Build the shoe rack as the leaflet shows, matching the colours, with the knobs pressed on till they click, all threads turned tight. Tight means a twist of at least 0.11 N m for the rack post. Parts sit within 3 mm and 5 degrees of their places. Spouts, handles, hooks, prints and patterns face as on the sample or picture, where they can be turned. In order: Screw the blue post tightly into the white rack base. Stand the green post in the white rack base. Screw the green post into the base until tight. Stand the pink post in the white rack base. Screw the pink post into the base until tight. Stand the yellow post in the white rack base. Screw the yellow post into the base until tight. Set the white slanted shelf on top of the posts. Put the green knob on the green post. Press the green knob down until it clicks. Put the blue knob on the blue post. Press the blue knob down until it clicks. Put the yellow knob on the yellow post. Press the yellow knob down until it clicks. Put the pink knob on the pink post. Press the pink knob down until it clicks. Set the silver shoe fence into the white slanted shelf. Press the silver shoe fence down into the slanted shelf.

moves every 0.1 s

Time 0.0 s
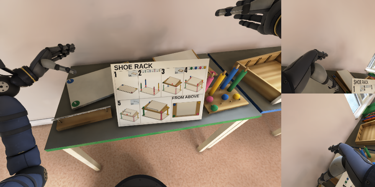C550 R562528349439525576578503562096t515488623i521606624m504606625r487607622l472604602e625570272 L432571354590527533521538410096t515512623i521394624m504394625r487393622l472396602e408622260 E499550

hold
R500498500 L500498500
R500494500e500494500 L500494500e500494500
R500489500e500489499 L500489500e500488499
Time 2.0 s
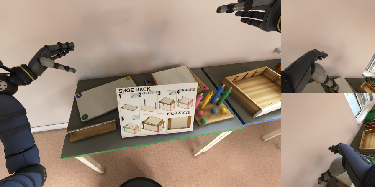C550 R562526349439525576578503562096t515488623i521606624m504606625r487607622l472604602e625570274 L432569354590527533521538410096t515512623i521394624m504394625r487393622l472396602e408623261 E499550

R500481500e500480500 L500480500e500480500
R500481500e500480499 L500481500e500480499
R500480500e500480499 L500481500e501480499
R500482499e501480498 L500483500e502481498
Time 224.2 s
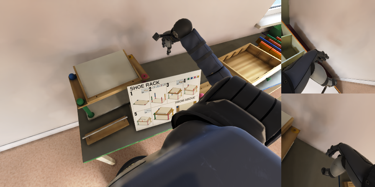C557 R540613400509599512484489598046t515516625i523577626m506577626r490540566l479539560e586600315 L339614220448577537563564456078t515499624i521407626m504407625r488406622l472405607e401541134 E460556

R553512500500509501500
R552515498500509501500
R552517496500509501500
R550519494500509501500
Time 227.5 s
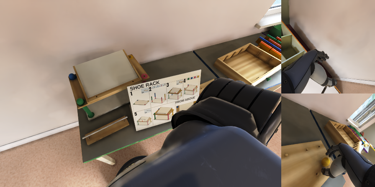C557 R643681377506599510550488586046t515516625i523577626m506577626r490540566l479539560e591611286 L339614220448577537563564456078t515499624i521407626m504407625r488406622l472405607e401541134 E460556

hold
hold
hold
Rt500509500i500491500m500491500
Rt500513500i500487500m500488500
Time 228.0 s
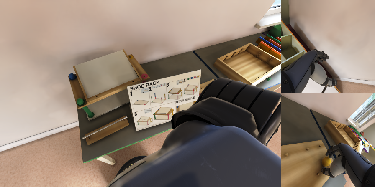C557 R644682377506599510550488586037t515521625i523572626m506572626r490540566l479539560e591611286 L339614220448576537563564456078t515499624i521407626m504407625r488406622l472405607e401541134 E460556

Rt500512500i500488500m500488500
Rt500504499i500497499m500498499
Rt501508497i500497498m500497498r500500498l500500498
Rt501513496i499495498m500495497r500500497
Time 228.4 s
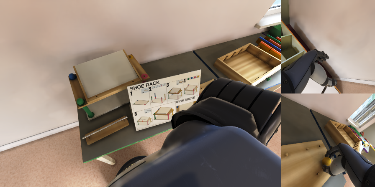C557 R644682377506599510550488586026t515526624i524567625m507567625r490540565l479539559e591611286 L339614220448577537563564456078t515499624i521407626m504407625r488406622l472405607e401541134 E460556

R500496500i499494499l500500497
R500489500t501512497i499493498m499494498r500500497
R500484500r500500497l501501498
R500483500i499493498l501501498
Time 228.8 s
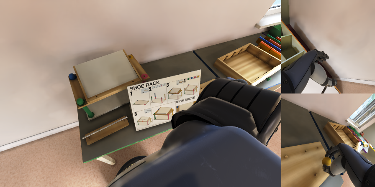C557 R643677377506599510550488586025t515527624i524566625m506567625r491540561l479540556e591611284 L339614220448576537563564456078t515499624i521407626m504407625r488406622l472405607e401541134 E460556

R501487500r500500497l500501498
hold
Rr499500497l500500498
hold
Rr500501498l500501498
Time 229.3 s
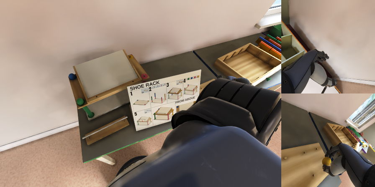C557 R644674377506599510550488586025t515527624i524566625m506567625r490540558l479541553e592610283 L339614220448577537563564456078t515499624i521407626m504407625r488406622l472405607e401541134 E460556

R498493500500499500500
R496483501500497500500
R490473503500494500500t500512497r499501499l500500499
R480466507500492500500
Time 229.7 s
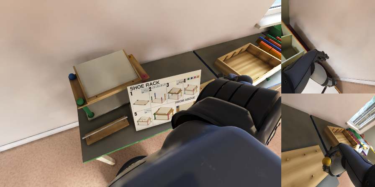C557 R641668378506599511545488588025t515527624i524566625m506567625r490541557l478542552e594609280 L339614220447576537563564456078t515499624i521407626m504407625r488406622l472405607e401541134 E460556

R468466511500491501500
R460471514500490501500t501512497r500502499
R455476516500489500500
R454480517500489500500
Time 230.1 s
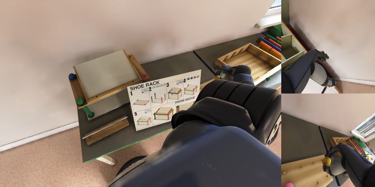C557 R625654384504599511532488594025t515527624i524566625m506567625r490543556l478541551e595609278 L339614220448576537563564456078t515499624i521407626m504407625r488406622l472405607e401541134 E460556

R453481517500490501500
R453481517500490501500
R453481516500490500500
R453481516500490500500e501496514
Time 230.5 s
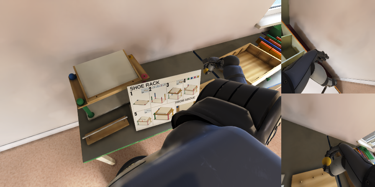C557 R604646391502599512517488598025t515527624i524566625m506567625r490543556l478541551e594609282 L339614220448576537563564456078t515499624i521407626m504407625r488406622l472405607e401541134 E460556

R453481517500490500500
R453481517500489501500
R453481516500489501500
R453483516500490500500
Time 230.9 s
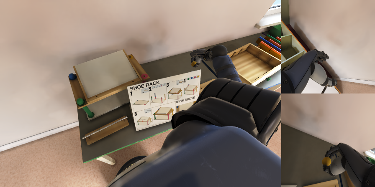C557 R583638399500599512501488599025t515527624i524566625m506567625r490543556l478541551e594607291 L339614220448576537563564456078t515499624i521407626m504407625r488406622l472405607e401541134 E460556

R451484515500490500500
R450486514500490501500
R450487514500490501500
R450490513500490500500
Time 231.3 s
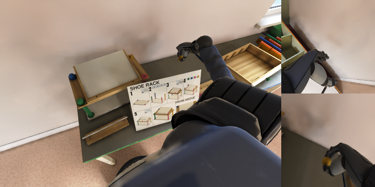C557 R564632405499599512488488599025t515527624i524566625m506567625r490543556l478541551e591605302 L339614220448577537563564456078t515499624i521407626m504407625r488406622l472405607e401541134 E460556

R449492512500489500500
R448493511500489501500
R448495510500490501500
R448496509500490501500
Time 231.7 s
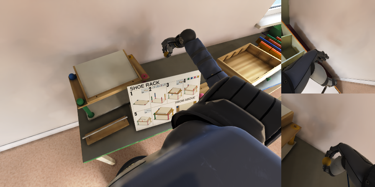C557 R538628411497599511470489595025t515527624i524566625m506567625r490543556l478541551e583603314 L339614220447577537563564456078t515499624i521407626m504407625r488406622l472405607e401541134 E460556

R448497509501490501500
R448497509501490500500
R448497509500490500500
R448496509500490501500
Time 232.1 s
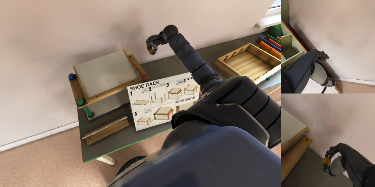C557 R515627415495599510456489589025t515527624i524566625m506567625r490543556l478541551e571602325 L339614220447576537563564456078t515499624i521407626m504407625r488406622l472405607e401541134 E460556

R447497509500490501500
R447497510501490500500
R450501509501490500500
R453507508500490501500
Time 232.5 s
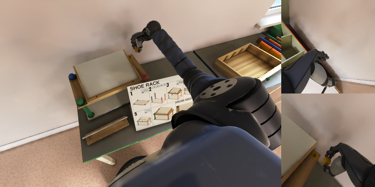C557 R492627419494599510442488581025t515527624i524566625m506567625r490543556l478541551e554601333 L339614220447577537563564456078t515499624i521407626m504407625r488406622l472405607e401541134 E460556

R464512506500492501500
R482517503
R496516501500499500500
hold
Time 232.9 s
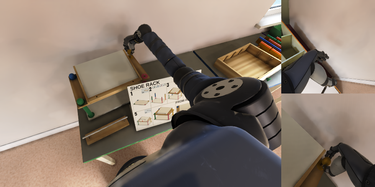C557 R482633421493599509436489576025t515527624i524566625m506567625r490543556l478541551e546601335 L339614220448577537563564456078t515499624i521407626m504407625r488406622l472405607e401541134 E460556

hold
hold
R500500500
R500502500
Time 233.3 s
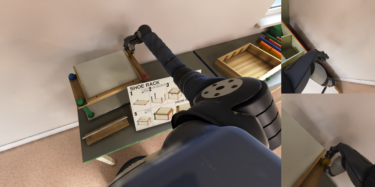C557 R482633421493599509437488576025t515527624i524566625m506567625r490543556l478541551e546601335 L339614220448577537563564456078t515499624i521407626m504407625r488406622l472405607e401541134 E460556

R500506500501500501500
R501508500
R501508500
R500508500
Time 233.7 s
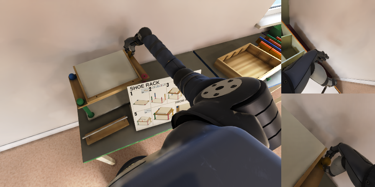C557 R482636421492599510437487576025t515527624i524566625m506567625r490543556l478541551e546602334 L339614220448576537563564456078t515499624i521407626m504407625r488406622l472405607e401541134 E460556

R499508499
R500506500
R500503500
hold
